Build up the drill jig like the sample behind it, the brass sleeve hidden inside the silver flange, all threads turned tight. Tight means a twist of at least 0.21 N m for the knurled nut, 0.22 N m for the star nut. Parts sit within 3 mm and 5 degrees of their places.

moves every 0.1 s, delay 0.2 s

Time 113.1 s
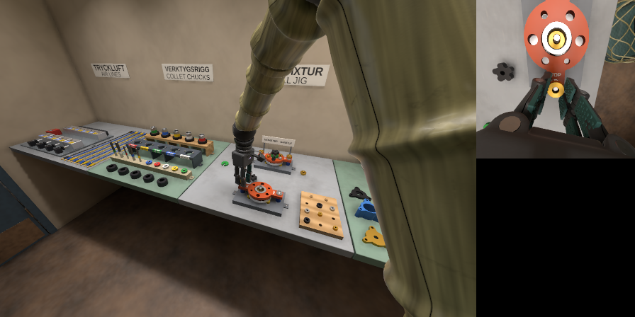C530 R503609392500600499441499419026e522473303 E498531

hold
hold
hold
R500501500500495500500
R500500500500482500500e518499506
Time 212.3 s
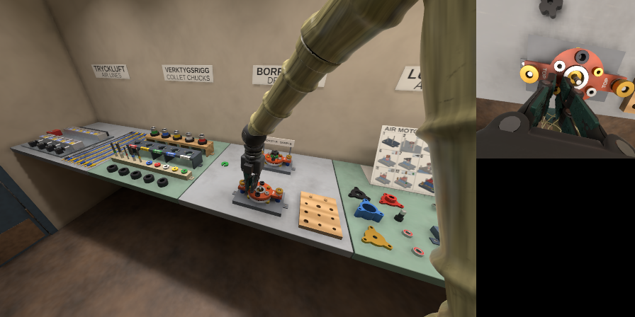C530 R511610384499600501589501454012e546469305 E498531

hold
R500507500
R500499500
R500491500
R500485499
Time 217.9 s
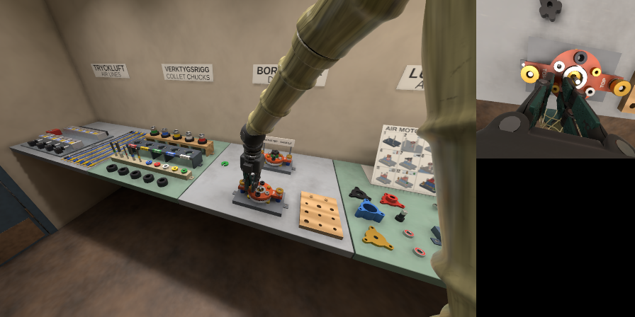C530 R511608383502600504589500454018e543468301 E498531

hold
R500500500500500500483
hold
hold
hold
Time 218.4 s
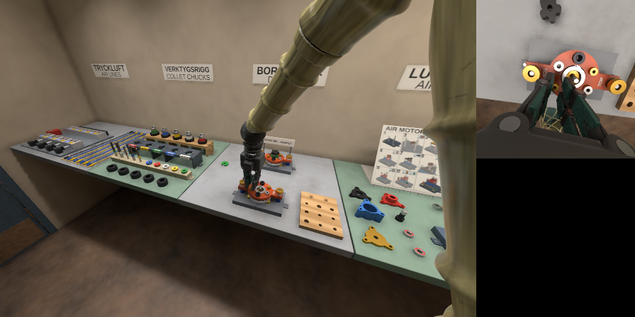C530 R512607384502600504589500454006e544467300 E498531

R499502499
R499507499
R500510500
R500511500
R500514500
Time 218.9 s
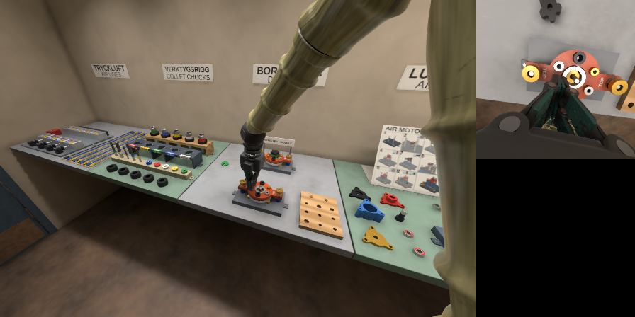C530 R511608383502600504589500454000e543468301 E498531

R500518501
R500518501
hold
hold
hold
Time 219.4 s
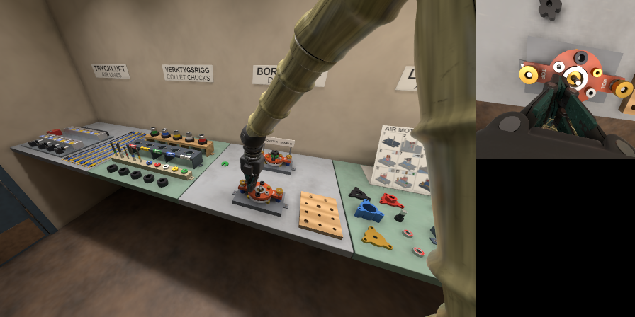C530 R511610384502600504589500454000e542469303 E498531

R500507501
R500501501e503500500
R500500501e503500500
R500498500e502499500
R499488500
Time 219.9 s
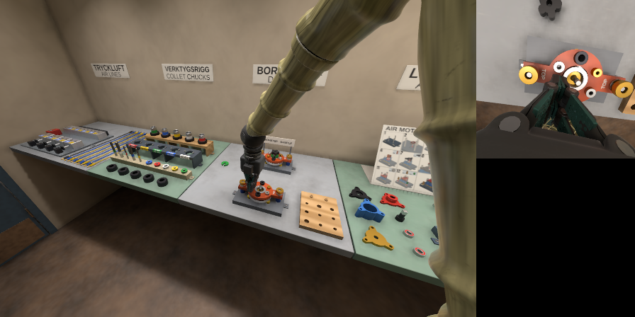C530 R512610383502600504589500454000e543468302 E498531

R498478503
R493474515
R486478530
R480493542499499500500
R477508548499498500540
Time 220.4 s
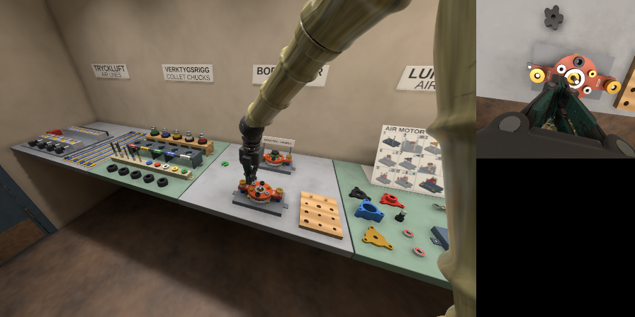C530 R508600390502600504589500454000e543468302 E498531

R477516550500498500540e488531542
R477516549500498501540e489533541
R477516548500498501529e487535539
R476516549500498501500
R476517550500498501500
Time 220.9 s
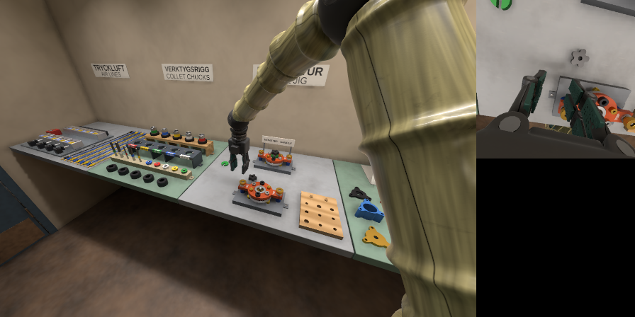C530 R497605413501600502590500457048e538480318 E498531

R477517550500498501500
R477516549500498500500
R477516549500498500500
R477517549501498501500
R479518546501498501500
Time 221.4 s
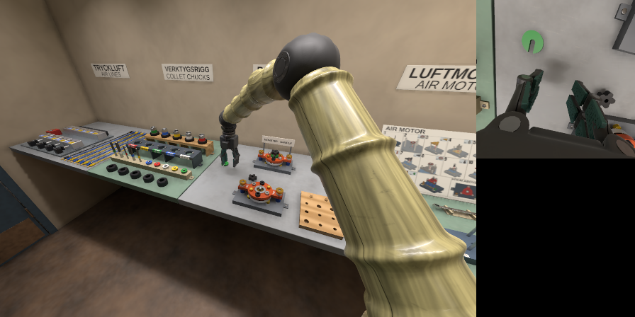C530 R485613439501600500592499460056e529503338 E498531

R484518534
R489516520
R495509509
hold
hold
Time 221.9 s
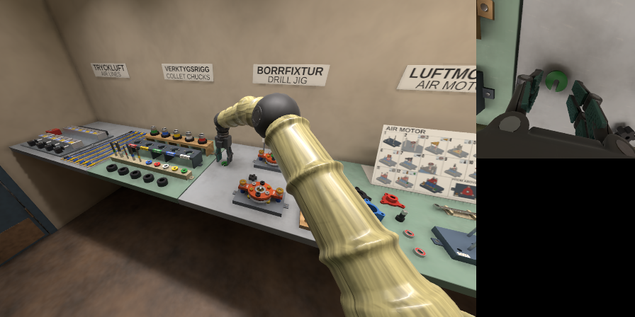C530 R476622457500600499593500462056e521529351 E498531

hold
R502504501
R503507502
R502509501
R501507501500500500493
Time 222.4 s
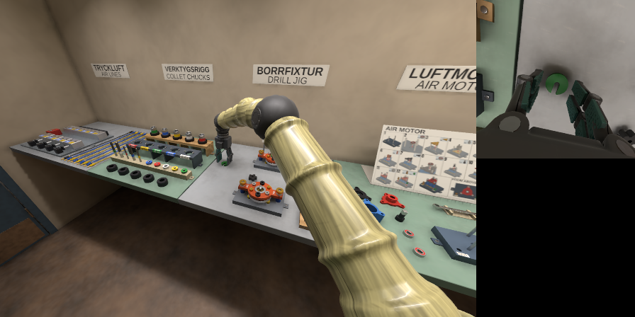C530 R477623458500600500593500462056e521530352 E498531

R500504500
R500502500
R500501500500500500490
hold
hold
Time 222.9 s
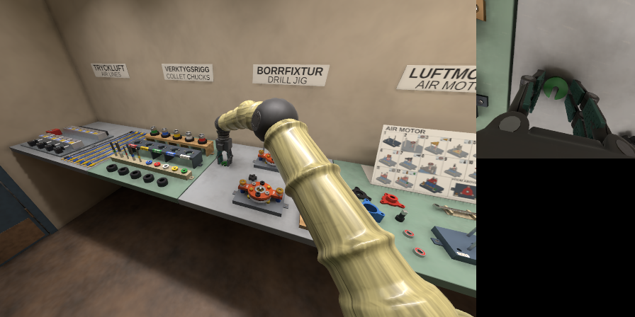C530 R477626458500600500593500462045e521532352 E498531

hold
R500500499500500500495
hold
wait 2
R503492495
R507484487
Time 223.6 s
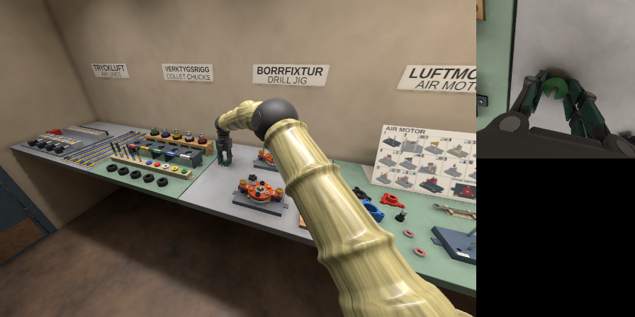C530 R477626458500600500593500462042e521532352 E498531

R516478474e517457484
R523480462500499500500e523447478
R527482455499498500500e524445473
R527483453499498500500e523450471
R527483453e523454470
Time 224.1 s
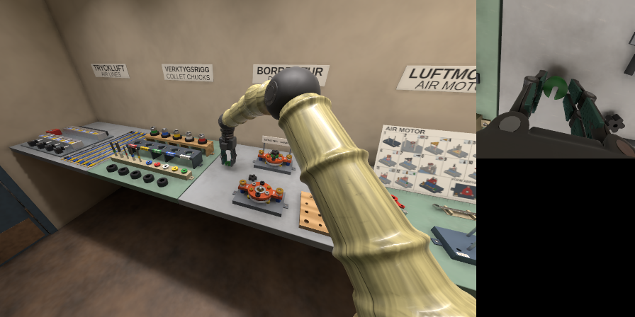C530 R485619446500600501593500463042e527515346 E498531

R528483454499499500500e523458470
R528483454499498500500e523461470
R527484454499498499500e523464469
R527484454499498499500e522467467
R527484454499498500500
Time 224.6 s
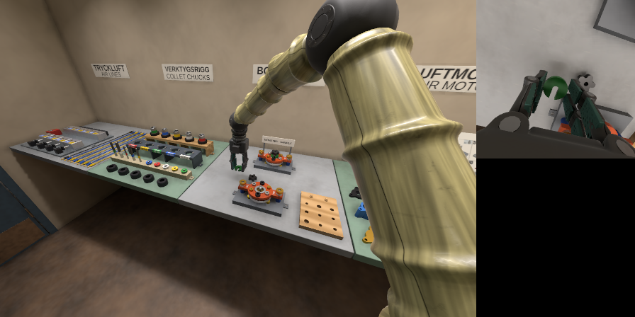C530 R500610421500600501594501466042e539490329 E498531

R528483453499498500500
R528484454
R527486454499499500500
R525491457
R518502470499499499500
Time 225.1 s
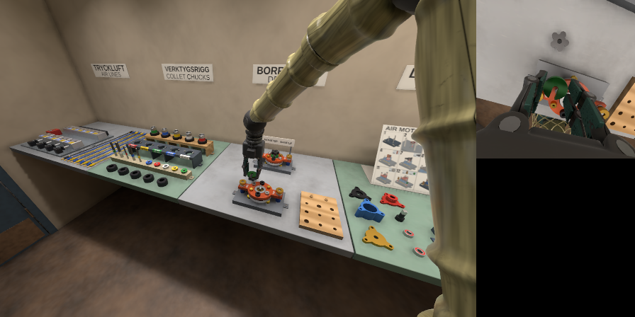C530 R514602396500600501595501469042e552473310 E498531

R509511485
R503511495
hold
hold
hold
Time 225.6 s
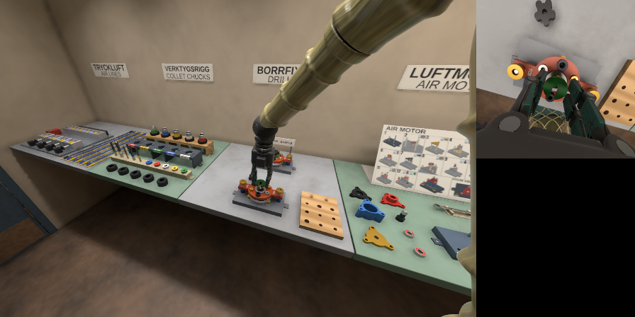C530 R521604385500600500595500470042e557467301 E498531

R500503500
R500506500e505502505
R501508499500499500500e505503506
R501509499e501503506
R500510500500499500500e499504506
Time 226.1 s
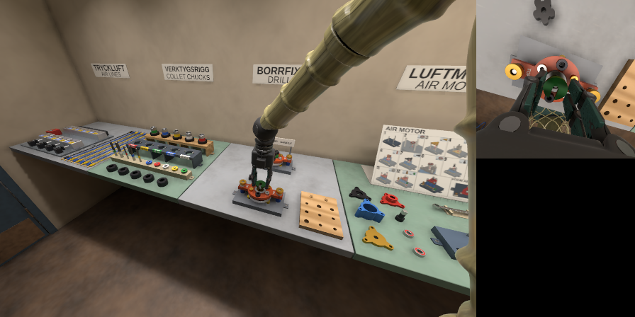C530 R521606385500600500596500471042e557468303 E498531

R499510499499499500500e498504506
R500506499
hold
hold
R500501499500500500510
